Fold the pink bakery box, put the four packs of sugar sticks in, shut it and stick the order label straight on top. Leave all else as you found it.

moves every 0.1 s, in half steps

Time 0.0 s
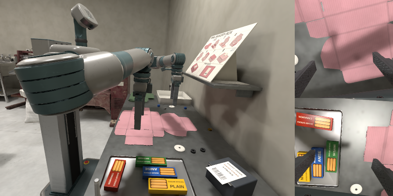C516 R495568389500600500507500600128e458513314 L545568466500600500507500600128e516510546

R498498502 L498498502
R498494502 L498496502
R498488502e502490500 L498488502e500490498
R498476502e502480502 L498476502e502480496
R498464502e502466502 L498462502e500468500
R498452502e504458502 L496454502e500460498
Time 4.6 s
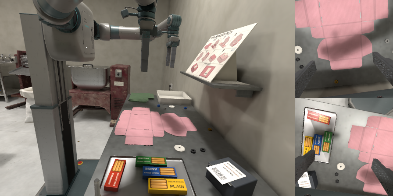C516 R496514402500600500495500600128e469459323 L537514486500600500494500600128e498455561

R498502500502512510460 L496510516500500500460
R494506502501528520460 L489520532500500500460
R490510504503548534460 L485534550500500500460
R490514506503562544460 L484542558500502500460
R492514506505570550460 L484550566500502500460
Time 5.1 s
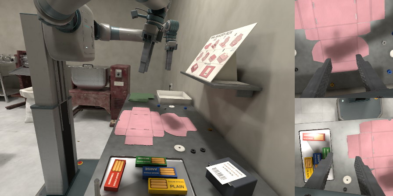C516 R495516403478597506526500597037e471461324 L535521494500600500495500600043e496459568

R496512506502572552460 L484552566500502500460
R496508508502572552463e504518504 L480554567500500500460
R498506510500572552500e500514500 L480552567500500500485
R500504512500572552500 L480552569
R504504514498572552500 L482552569500502500500
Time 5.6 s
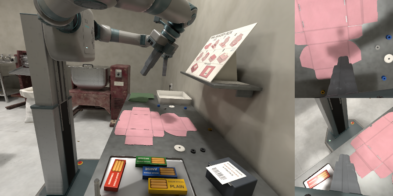C516 R495519404449581529571520567000e470465324 L531533509500600500495500600000e489467581

R510502514498572552500 L484552570e464524553
R514504514496572552500 L482554567e465522549
R518506513498572554500 L482554569500502500500
R520508513498570554500 L480554567
R524510511498570554500 L482554567
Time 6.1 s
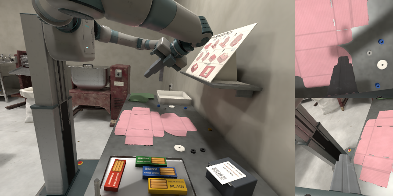C516 R500520407444558559580556522000e466471321 L528546525500600500497500600000e480472593

R526512509496570554500 L484558564
R528516507496572554500 L484562560
R530520507498572554500 L484566556500502500500
R532526507498572554500 L484570552
R532530509500572554500e457514477 L487572546
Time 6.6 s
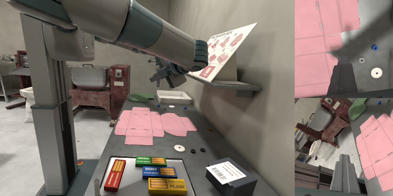C516 R507525409465538585549585482000e457476316 L525561538500600500498500600000e471479602

R532534511500572552500e453506475 L487578538
R532538513498572552500 L489580532e486530506
R532542515498574552500 L491582524
R530544517498574552500 L491584518
R525546521499574550500 L494584510
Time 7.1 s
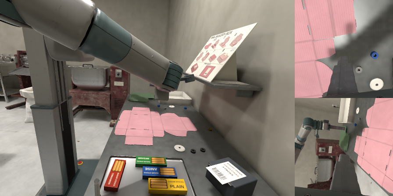C516 R515535412504532595494595468000e446477310 L523580543499600500498500600000e468487603

R525546525499574550500 L494586504500502500500
R523550527499576550500 L496586498
R521552529499576550500 L496584494
R519552529499574550500 L498574490500500498500e507538474
R517550531499574550500 L498564490e509532474
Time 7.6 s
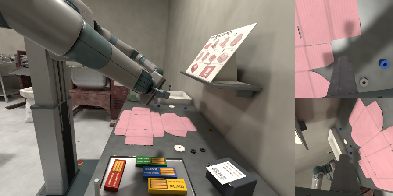C516 R520547418541542581443581487000e441477308 L523599542499600500498500600000e468498599

R515552528498574552500 L498550490
R511556526498574552500e569510532 L498538494
R505560526498572554500e579526544 L498520498
R501562526498572554500 L498508498
R503562528498572554500
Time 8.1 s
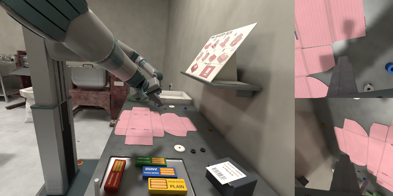C516 R522560425557564551418550529000e456480316 L523606541500600500498500600000e469502596

R507564526498572554500
R511572524498572554500
R516582516498572554500e595538595
R516590510498572554500e585536595
R514596502496572554500e573536592
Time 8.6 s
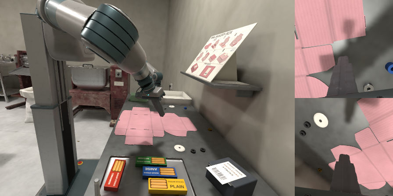C516 R526579429544587520434516573000e477490335 L523606541500600500498500600000e469501595

R506598496496572554500e559540588
R500598494496574552500e548544583
R494594494496574552500
R490588496497572550500
R488570500497560542500
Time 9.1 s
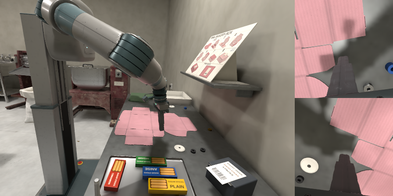C516 R526601428510599501482501598000e487500353 L523606541500600500498500600000e469502596

R488550502499546530500
R492526502500526516500
hold
R498500500500502502500
hold
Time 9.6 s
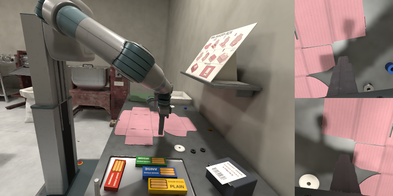C516 R525606428500600500498500600000e488505359 L523606541500600500498500600000e469501596

hold
hold
R498498498
R496498498
R496496496 L496496500
hold
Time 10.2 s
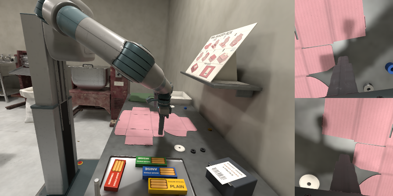C516 R524606428500600500498500600000e488505359 L522606541500600500498500600000e468501596

hold
hold
R496524506 L496522494
R494548512500500498500 L494546488
R494558514e499530528 L494556486
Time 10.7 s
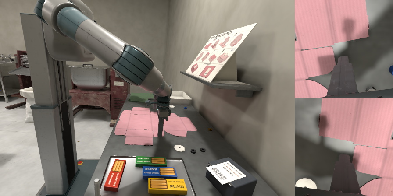C516 R524610429500600500498500600000e488507360 L522610540500600500499500600000e469504594

R498546512 L496546488
R498526516 L499526482
R495510522 L497510476
R495508522 L497506476
L497506482498500500500
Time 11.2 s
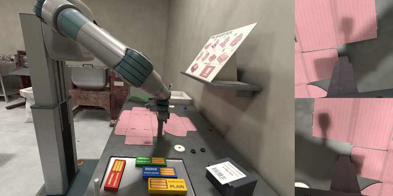C516 R524615431500600499498501600000e489510364 L522615537500600501498499600000e470507590

hold
hold
R496498516 L496498490
R496488516 L496488490
R498478514 L498476492
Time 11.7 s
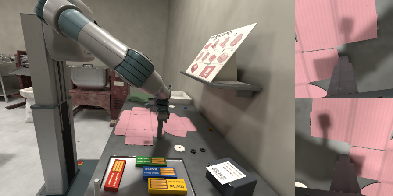C516 R524615432500600499498501600000e489510365 L522615537500600501498499600000e470508591

R498468514 L498466488
R496464514 L496462484e508480502
R496464514 L497464482
R497466518 L497466480
R497468520 L499470478
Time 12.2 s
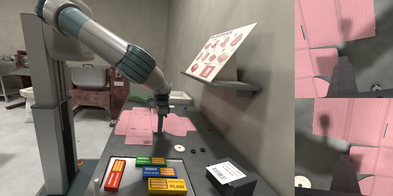C516 R524607434500600499498501600000e490507364 L522607535500600501498499600000e470503592

R497470524 L499472476
R497470522 L499472478
R498470504 L498472494
R499476482 L498476514
R499504462 L497504536
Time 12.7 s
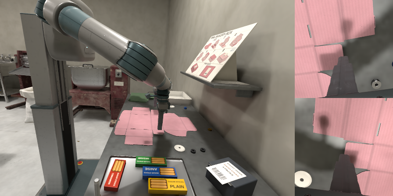C516 R524602435500600500498500600000e491504362 L522602534500600500498500600000e471501594

R499538458e487508482 L495536540
R497564472 L495564528
R498570488 L498568510
R498550508 L500550492
R499524518 L499524480e513512478
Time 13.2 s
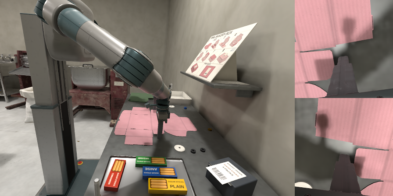C516 R524614430500600500498500600000e488509362 L522614539500600500498500600000e468506593

R497494522 L499494478
R497474518 L499474482
R497458518 L499458482
R497448526 L499448474
R497446538 L499444460
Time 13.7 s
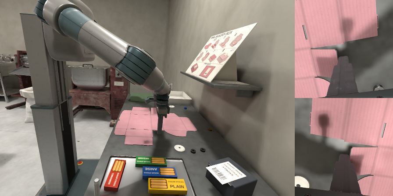C516 R524607435501600500498500600000e490507364 L522607534500600500498500600000e471504592

R499448550502500500500e523480527 L499448450498500500500
R498458560508500500500e519486527 L500460440492500500500
R496472568516500500500 L500472432484500500500
R496482572524500501500 L500482428474500499500
R496486574530500501500 L498486424470500499500
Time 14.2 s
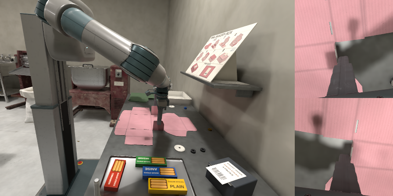C516 R523600449500600510498490599000e493505368 L522600520500599489498511599000e473503590

R498496574534500501500 L498498426466500499500
R496510570534500501500 L498510428466500499500e492526490
R496528564530500499500 L500526434470500499500
R496538558526500499500 L502536442476500499500
R497546544 L499546454484500500500
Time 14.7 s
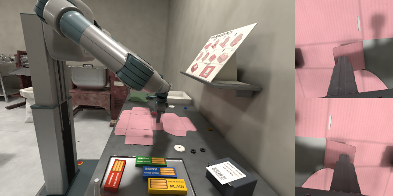C516 R523605464500595532498468595000e489513369 L523605505500595468498532595000e471509588

R497546530 L499546468
R497536518e499518526 L497538480
R498524510 L496524490
R498512504 L496512494
R498500500 L498500498
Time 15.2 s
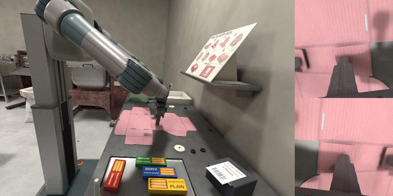C516 R523611468500594534498466594000e488517373 L522611501501594466498534594000e470514584

R498474498498500500500 L498474500504500500500
R498446494492500500500 L498446506510500500500
R499418480482500499500 L499418520518500501500
R497404462474500499500 L495406538526500501500e530434515
R489410452466500499500 L489408546532500501500
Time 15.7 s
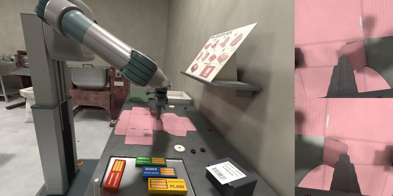C516 R523597463500597523498478597000e492510372 L522597506501597477498523597000e474507586

R481426453466500501500e538436515 L481426543534500501500
R483454469474500501500e527456519 L481454529526500501500
L490478514
hold
hold
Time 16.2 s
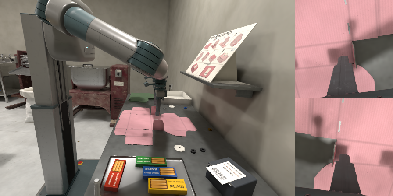C516 R521589459500600509498491600000e497501374 L520589511500600491498509600000e477499587

hold
hold
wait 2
R496498502
hold
hold
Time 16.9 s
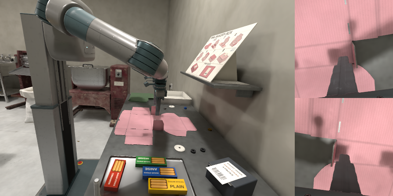C516 R521589459500600508498492600000e497501374 L520589511500600491498509600000e477499587

hold
R478500499500482498500 L488498494502500504540
R454500501498462498500 L476498485504500510540
R432500502498444498500 L467500479508500514540
R420498502498434498500 L463502475508502516540
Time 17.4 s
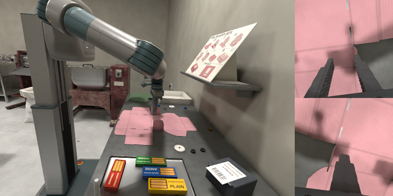C516 R514590459499600508479492597000e497501373 L517589509495600493498507600045e479499584

R414498501498428496500 L459506469507502520540
R412498501496426496500e508490508 L457510465507500522540
R412498503496426498500e512488516 L459516461507500524540
R414498503496426498500e511488520 L463522459505500524514
R412500503496428498500e511492524 L469530459503502524500
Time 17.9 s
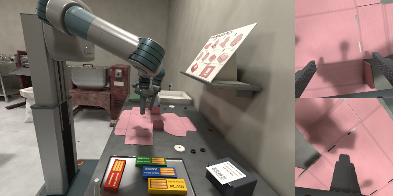C516 R497590460499600505433496574000e498499375 L509592502480598498498501600127e484503573

R412500503496428498500 L473534459501500522500
R412500501496428498500 L477536461499500520500
R410502503496428498500 L479534463499500518500
R398518503496430498500 L481534465499500518500
R384538503498438498500 L483532467500500516500
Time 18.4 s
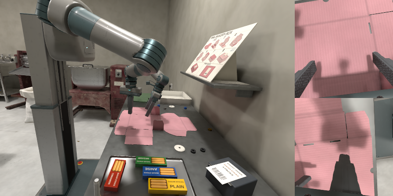C516 R474591461500600501402499520000e500500383 L503601492462592499498500600127e486510561

R378560500498456498500e483564550 L487526474500500514500
R384572499500474500500e471576543 L489520478500500510500
R404570499e467574533 L491516482500500508500
R426556498500496500500 L492512486500500506500
R458534499 L494508490
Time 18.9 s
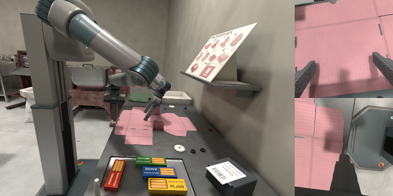C516 R452604461500600501400500498000e494516392 L501606487454589499498500600127e486515552

hold
R496502500
hold
hold
R500520502 L496518504
R504538502498500502500 L496538506
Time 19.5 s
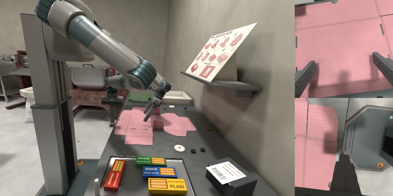C516 R449608460500600501400500498000e493518392 L501607486453588499498500600127e486516551

R504544500 L496548504e493518478
R504534500 L498540502
R504518500 L498524502
R506508500
R516502500 L498520502
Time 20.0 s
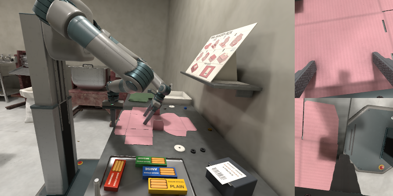C516 R449615461499600500400499498000e491520393 L501613487453588499498500600127e485517548

R526502501
R528502501
R520500501500502498500
R512494500
R510486500
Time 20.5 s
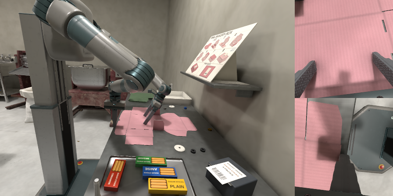C516 R452615461498600500400498498000e492519391 L501613487453588499498500600127e485517548

R510478500
R510472500
R512470500
R516468500 L492520502
R518468501
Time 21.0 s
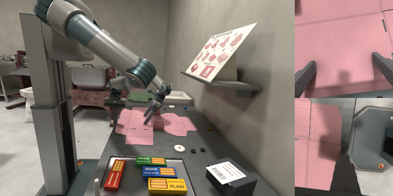C516 R453610461498600500400498498000e494517391 L501613487453588499498500600127e485517548

R520468503e516472500
R522470503
R520470503 L492520502500502500500
R502468502
R482472501
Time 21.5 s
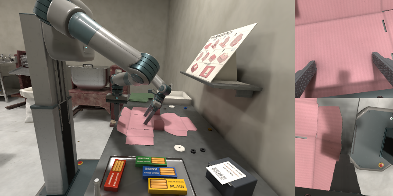C516 R455603461499600500400499499000e496512391 L501613487453588499498500600127e485517548

R460500501
R458536499
R470562499
R490568500
R510550500e492514500
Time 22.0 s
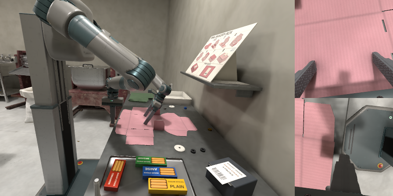C516 R449611461499600500400499499000e492519393 L501613487453588499498500600127e485517548

R522524501
R524496501
R520478501
R520462501
R526450501
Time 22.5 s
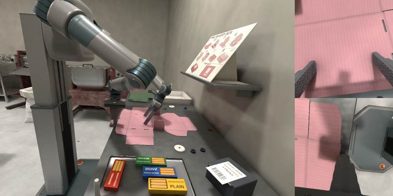C516 R453611461499600500400499499000e494517392 L501613487453588499498500600127e485518548

R540446501
R552448500
R564456500
R572468500
R578480502e520452487
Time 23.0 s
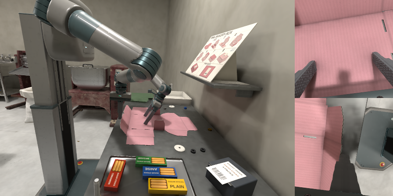C516 R462600461498600500400498498000e499506389 L502613487453588499498500600127e485517548

R584494502
R580506500
R574514500
R570526500
R564540500
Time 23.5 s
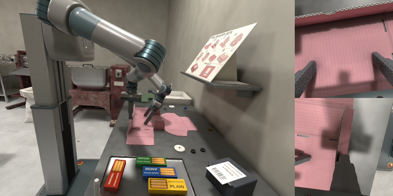C516 R477600461499600500400499498000e501500387 L502613487453588499498500600127e486518548

R554552498
R540558497
R528558497
R522558497
R516550496
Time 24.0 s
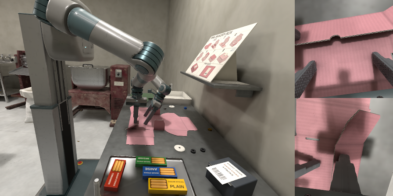C516 R486607462499600500400499498000e500502387 L502613487454589499498500600127e485517548

R512544496
R510538496
hold
R504518496
R502512496e500500504
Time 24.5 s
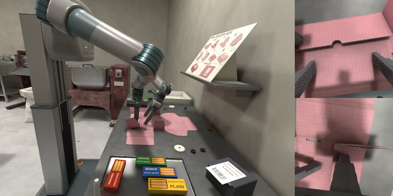C516 R487610462499600500400499498000e500504388 L502613487453588499498500600127e486518548

R496484496
R488454496
R478436497
R468434497
R460440499
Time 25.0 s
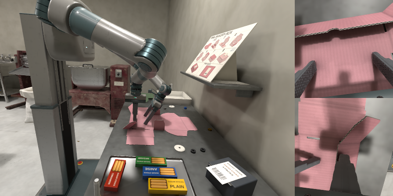C516 R484601461499600500400499499000e502499386 L502613487453588499498500600127e485517548

R456444499
R446448498
R432456494e504492508
R421472474e498502492
R419488450
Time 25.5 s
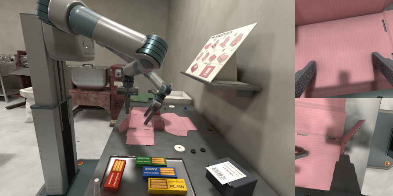C516 R470590460500600500400500499000e502496386 L502613487453588499498500600127e485517548

R428500438
R442502446
R463500467
hold
hold
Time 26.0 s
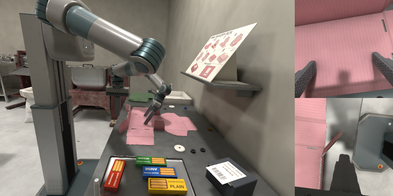C516 R459590450500600500400500499000e499500379 L502613487453588499498500600127e485517548

hold
hold
hold
R500502500
R502502500
hold
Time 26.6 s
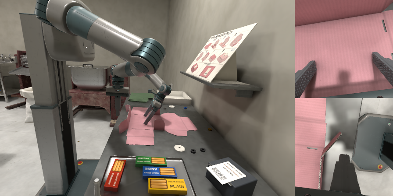C516 R459590450500600500400500499000e499500379 L502613487453588499498500600127e485517548

hold
hold
R506524496500498500500
R512550494500496498500
R512576494
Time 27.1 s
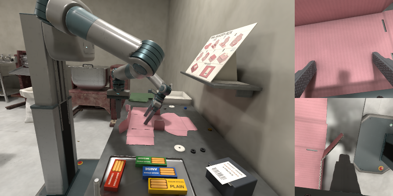C516 R460594449500600500400500498000e498501378 L502613487453588499498500600127e485517548

R506588496
R500590498e480544501
R500580496502502500500
R511552482500516500500
R521524465500530500500
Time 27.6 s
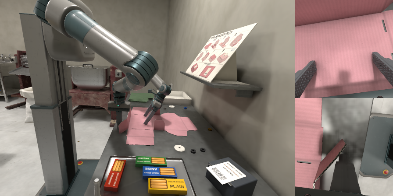C516 R462612447500600500400500503000e494511377 L502613487453588499498500600127e485517548

R537504455500542500500
R545498457502546500500
R549498467500546500500
R549500479500546498500
R552500492500546498500
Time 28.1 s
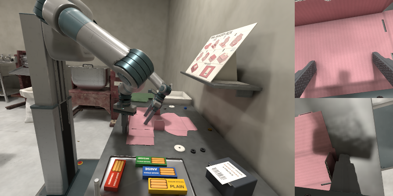C516 R471613439500600500406500534000e489510365 L502613487453588499498500600127e485517548

R556500500500546500500e498496490
R558498514500546500500e506496506
R557498526500546500500
R551498534500546500500
R541500537500546500500
